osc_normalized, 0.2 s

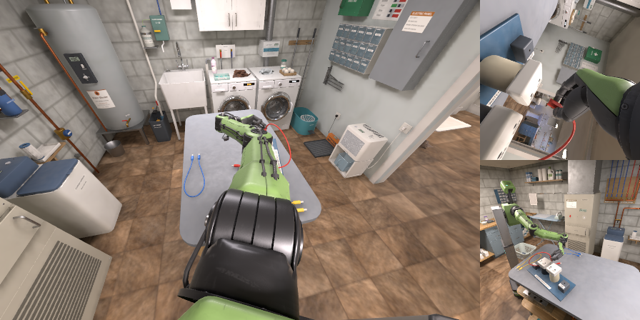R 101 -792 202, -95 5 -30, -7 -100 4, 10, tips 14 33 124, 24 58 125, 6 57 125, -10 43 56. Base. Head -77 44. Camera 68 -81 663, 16 -70 -69, -98 -22 0

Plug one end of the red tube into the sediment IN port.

[-0.067, -0.045, -0.035, 0.134, 0.158, 0.115, 1.00, 0.000, 0.000, 0.000, 0.000, 0.000, 0.000, 0.000, 0.000, 0.000, 0.000, 0.000, 0.000, 0.000, 0.000, 0.000, 0.000, 0.000]
